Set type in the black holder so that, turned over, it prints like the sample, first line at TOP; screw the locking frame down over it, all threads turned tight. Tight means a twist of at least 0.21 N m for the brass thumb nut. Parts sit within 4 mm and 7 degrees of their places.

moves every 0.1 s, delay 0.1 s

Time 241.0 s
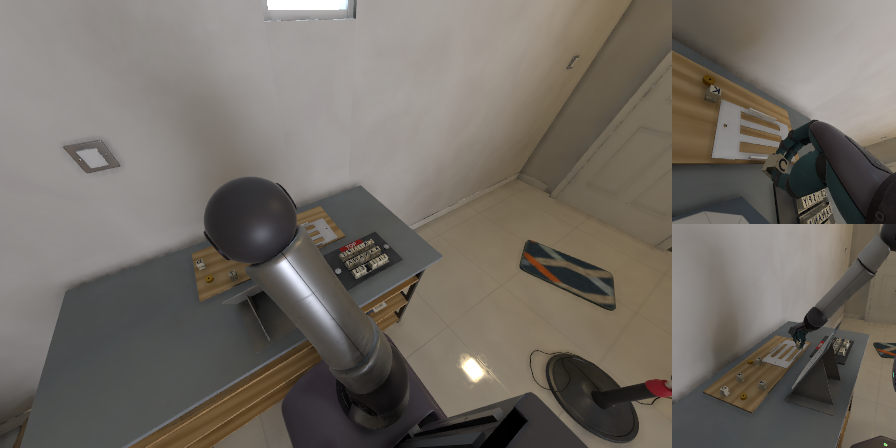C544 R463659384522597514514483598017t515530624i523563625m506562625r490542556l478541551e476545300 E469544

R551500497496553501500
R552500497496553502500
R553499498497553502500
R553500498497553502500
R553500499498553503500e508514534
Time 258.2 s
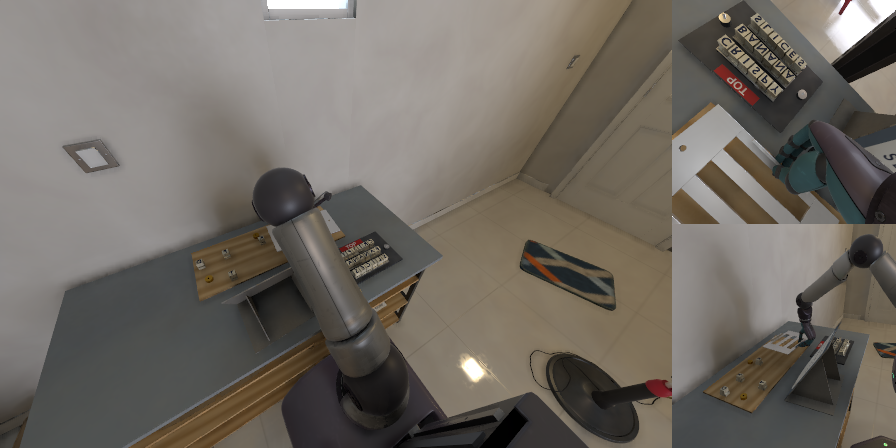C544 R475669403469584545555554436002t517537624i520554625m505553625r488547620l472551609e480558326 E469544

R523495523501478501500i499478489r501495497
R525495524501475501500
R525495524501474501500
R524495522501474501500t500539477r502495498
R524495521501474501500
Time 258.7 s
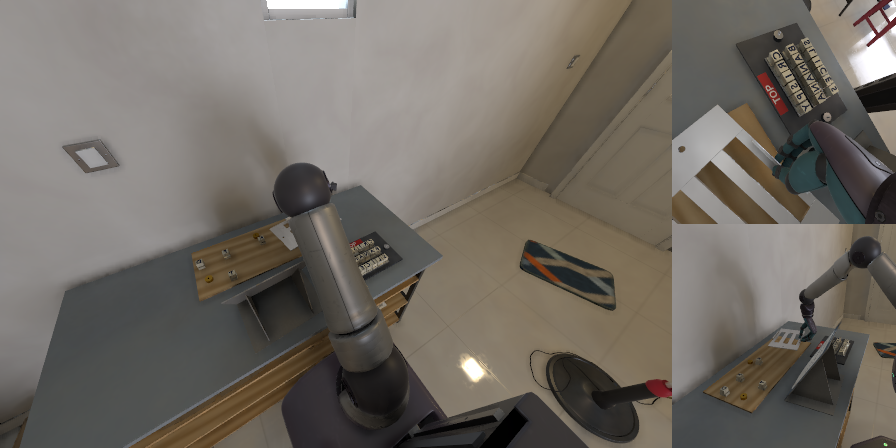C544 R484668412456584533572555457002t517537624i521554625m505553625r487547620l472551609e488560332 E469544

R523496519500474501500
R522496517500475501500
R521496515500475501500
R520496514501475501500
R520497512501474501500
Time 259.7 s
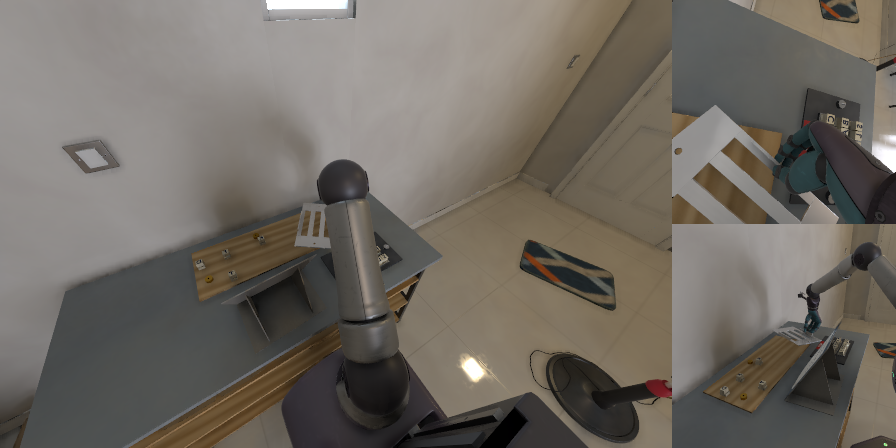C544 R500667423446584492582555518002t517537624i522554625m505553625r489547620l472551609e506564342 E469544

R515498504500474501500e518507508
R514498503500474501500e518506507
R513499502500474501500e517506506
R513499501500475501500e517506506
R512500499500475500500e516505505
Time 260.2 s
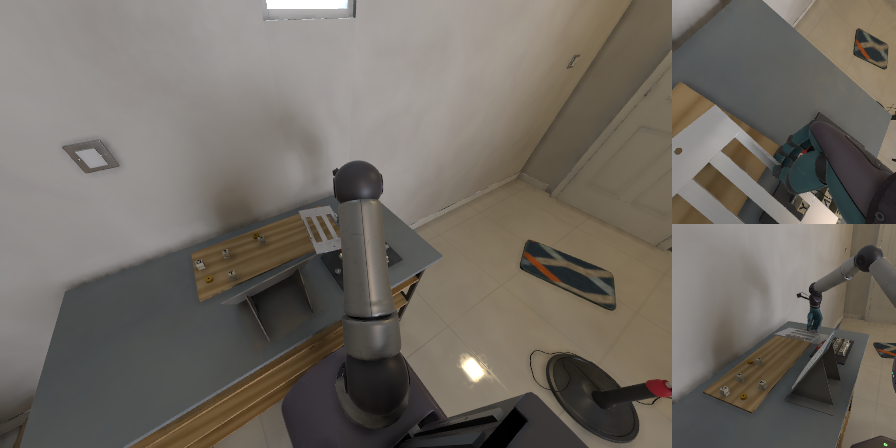C544 R506667424452583472569555547001t517537624i522554625m505553625r489547620l472551609e512566345 E469544

R511499498500475500500e516505505
R510500497499474500500t498538478i498479490r501495497e515504504
R510500496499474501500
R509500495499474501500
R508500494499474501500
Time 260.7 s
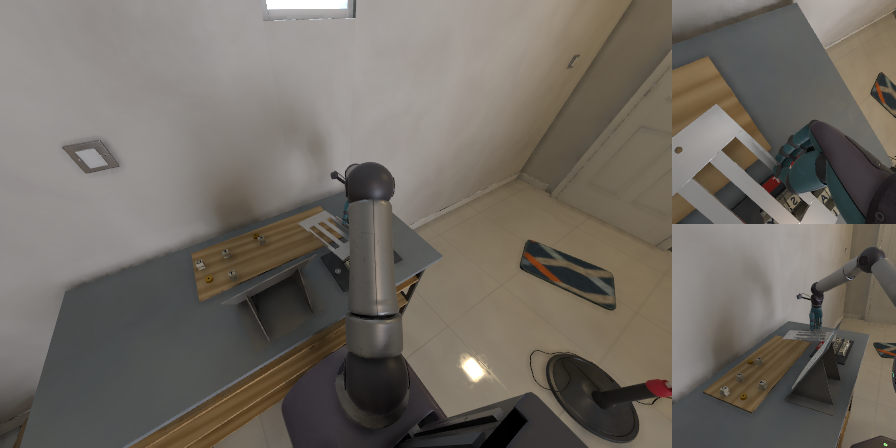C544 R511668423467583456547555569001t516537624i520554625m505553625r489547620l472551609e519568346 E469544

R507500493500474500500
R507501492500474500500
R506501491499474500500
R505501490499474500500
R504501489499474500500
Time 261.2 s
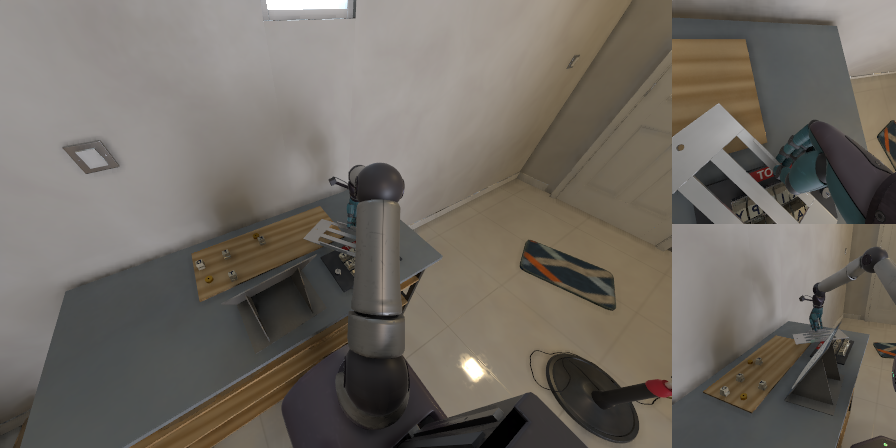C544 R515669420486583447518555581001t516537624i519554625m505553625r489547620l472551609e523568346 E469544

R504501488499475500500
R503501486499475500500
R502501486499474500500
R501502485499474500500
R501502485499474500500
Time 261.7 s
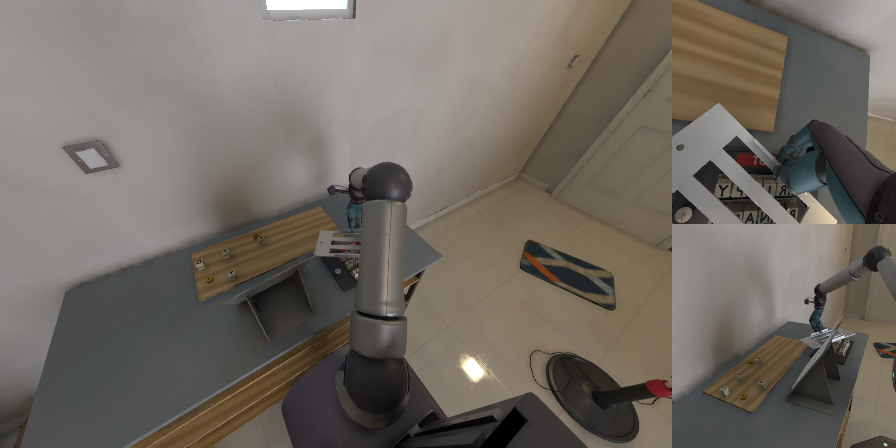C544 R517670415507583445487555582001t516537624i519554625m505553625r489547620l472551609e526566344 E469544

R500502484499475500500
R500502483499475500500t498538478i500478489r500496498
R500502484499478500500
R499501486500481500500
R499500490499486500500
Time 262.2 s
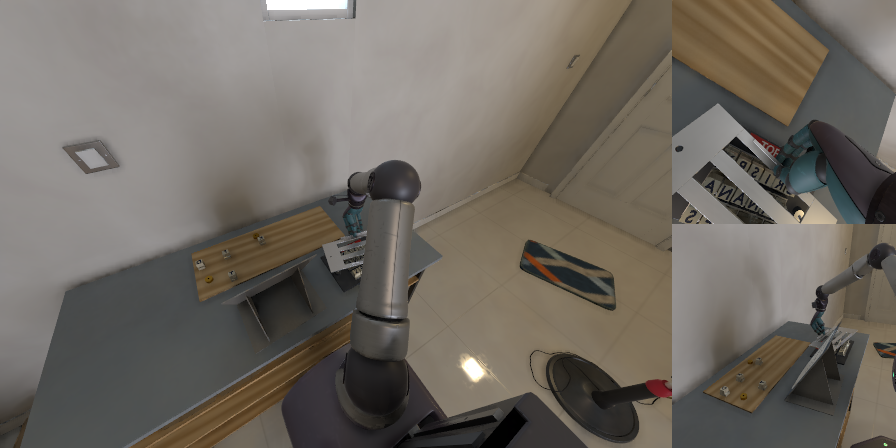C544 R518671409526583451460556573001t515537624i520554625m505553626r489548620l472551609e529564342 E469544

R499500493499491500500
R499501496
R500503498
R500504498
R500503499500500499500
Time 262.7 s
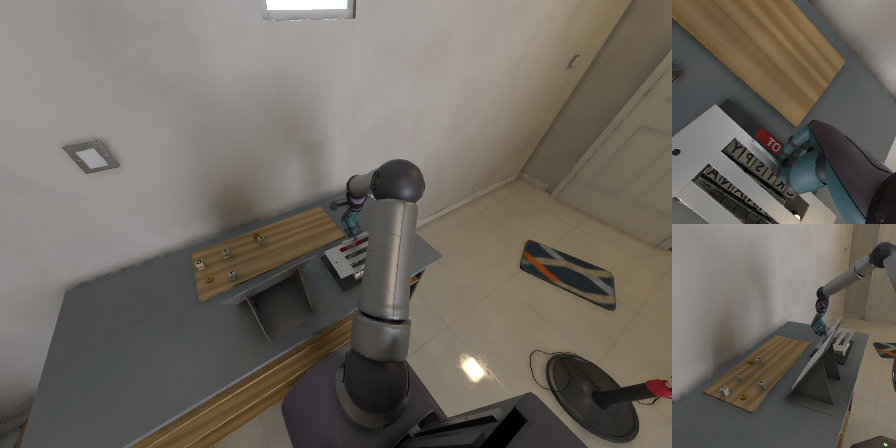C544 R518673407531583454452555568001t515537624i520554625m505553626r489548620l472551609e530564342 E469544

R500502499
Ri499479490r501495497
hold
R500499499
Ri498481491r500495497
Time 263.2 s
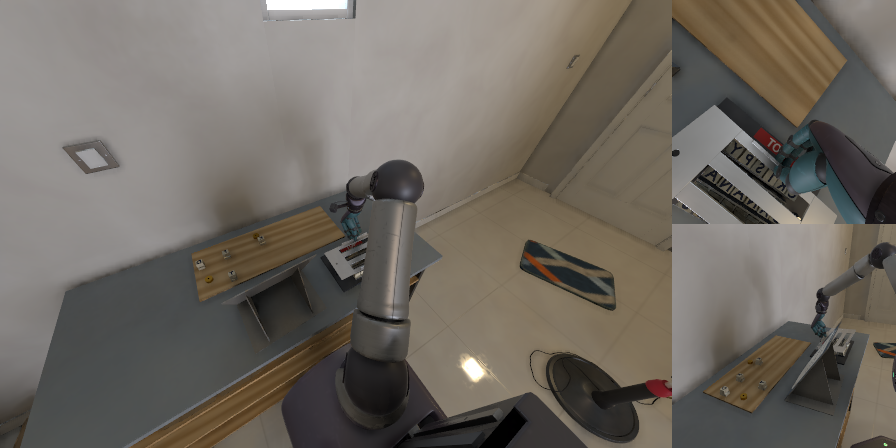C544 R518674407531583454452555568001t515537624i522554625m505553626r489548620l472551609e529564342 E469544

hold
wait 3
R499498498
hold
hold
hold
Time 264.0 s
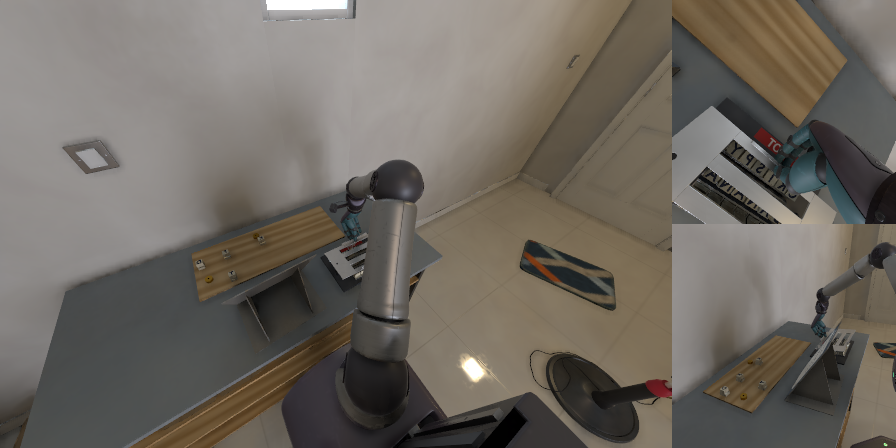C544 R518674406531583454452555568001t515537624i522554625m505553626r488548620l472551609e529564342 E469544

R500496499
R500495499
R500495499
R500496499500500500500
R500497499502499501500
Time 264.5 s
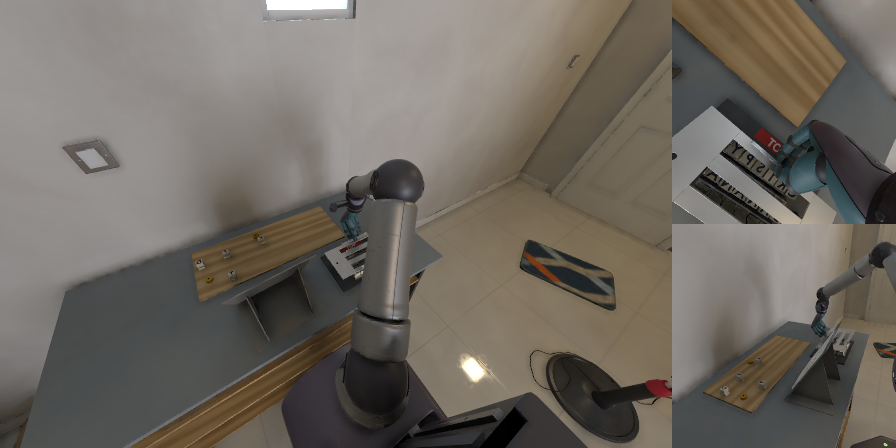C544 R518673406531583455452555568001t515537624i522554625m505553626r488548620l472551609e529563342 E469544

R500497498503499502500
R500497497504499503500
R500498497505499504500
R500498497506499505500
R500498497506499505500
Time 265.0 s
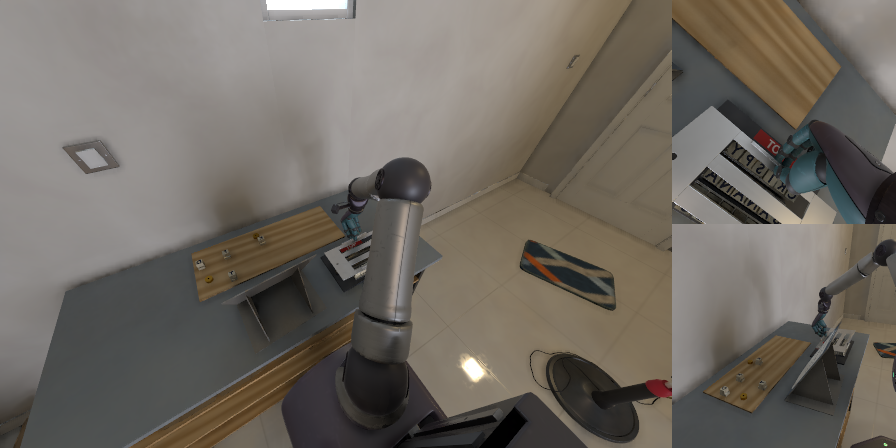C544 R518673406528588461449548571001t515537624i522554625m505553626r488548620l472551609e532561339 E469544

R500498497506498505500t500538479m500489494r501494497
R500499498506498505500
R500501497505499504500
R500501498504499503500
R500500498502499502500
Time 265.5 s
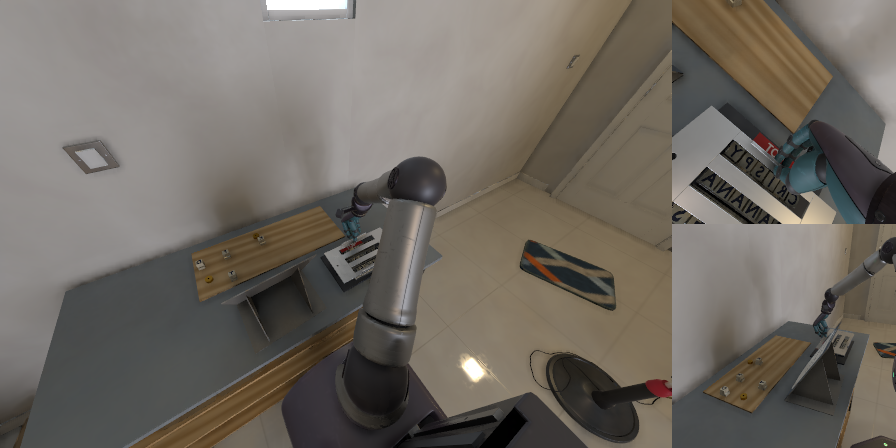C544 R517673406522593469444538574001t515537624i522554625m505553626r488548620l472551609e537559336 E469544

R500499499
R500499499500500501500
hold
hold
hold
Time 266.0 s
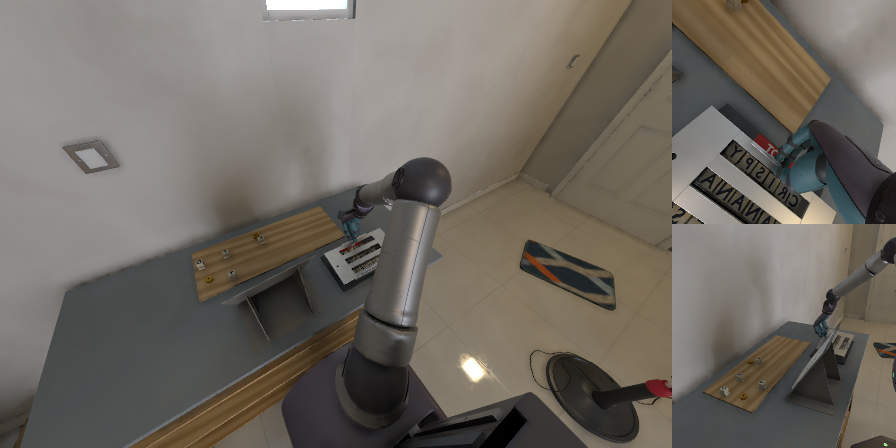C544 R517674406520593471443536574001t515537624i522554625m505553626r488548620l472551609e538559336 E469544

hold
R500500499500500499500
R501501499
R501503499
R500503499499500499500m499488493
R500504498
R499504499
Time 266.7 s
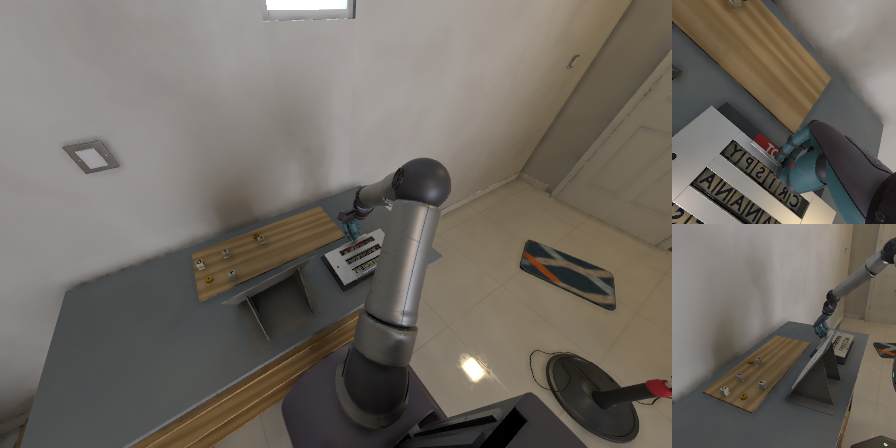C544 R518675406521593471443536574001t515537624i521554625m503553625r488548619l472551609e538560336 E469544

R500504499m503491494
R500504499
R500503499
R500502499m501489494
hold
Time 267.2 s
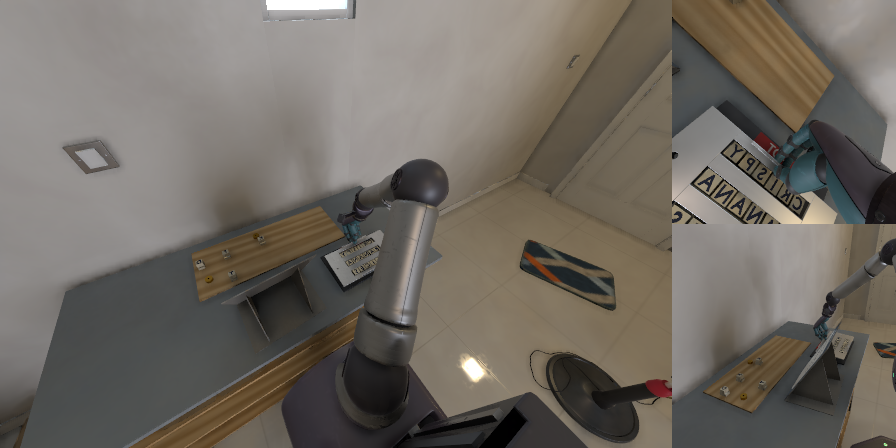C544 R518678406521593471443536574001t515537624i522554625m505553625r488548620l472551609e538561337 E469544

hold
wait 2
R500499499499500500500
R500500499
R500502499499500501500
R500502499
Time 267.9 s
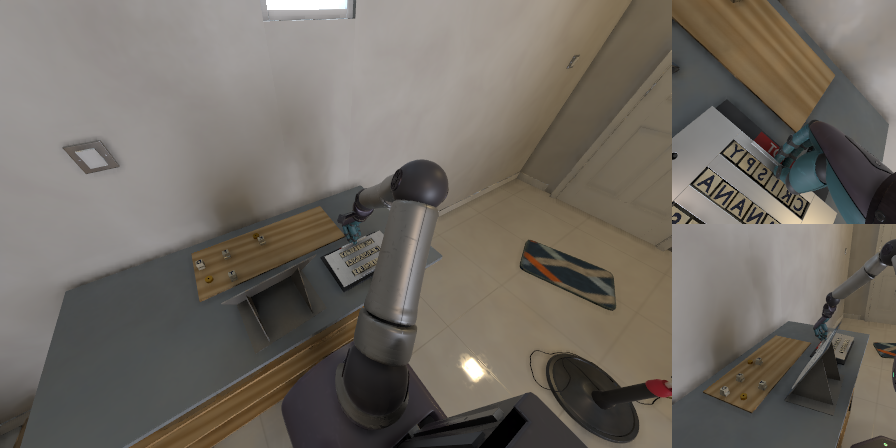C544 R518678406521593471443536574001t515537624i522554625m505553625r488548620l472551609e539562338 E469544

R500503499
R500503500
R500504500499500499500
R500504500
R499504499498500499500
